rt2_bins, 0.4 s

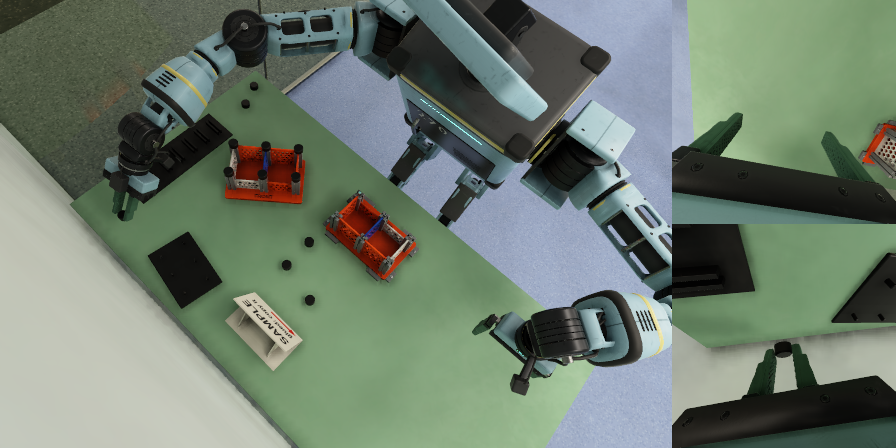R 765 -440 68, 63 10 -77, -17 99 -1, 23. L 439 385 152, 0 0 -100, 0 -100 0, 110. Base. Camera 799 163 1028, -34 -21 -91, -67 74 8

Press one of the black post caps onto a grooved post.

0 92 170 158 128 128 183 255 128 128 128 128 128 128 0 128 128 128
